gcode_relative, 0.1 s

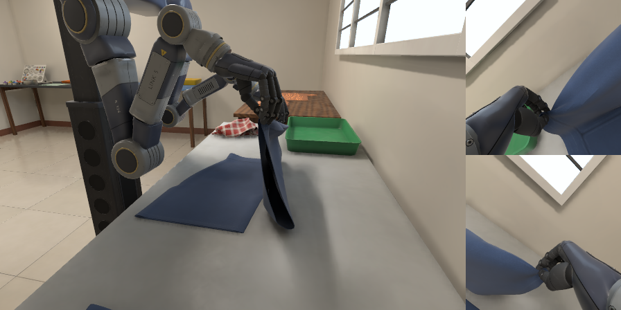R 436 -216 268, 26 0 -97, 97 0 26, 0, tips 13 46 122, 23 52 126, 3 54 126, -12 47 121, -28 49 109. L 436 199 155, 26 0 -97, -97 0 -26, 0, tips 15 -45 122, 24 -57 126, 4 -57 126, -12 -49 121, -28 -51 109. Base. Camera 496 -758 386, -22 91 -35, 97 23 -1

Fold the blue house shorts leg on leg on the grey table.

G4 P0
